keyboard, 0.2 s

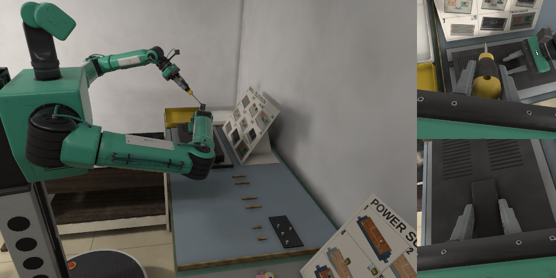R -37 602 1253, -12 70 70, 99 0 17, 38. L -111 384 1364, 70 70 -12, -19 1 -98, 33. Base. Camera 684, 1 45 89, 100 -3 0

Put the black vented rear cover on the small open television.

R> f1 w1 z10 L> x33
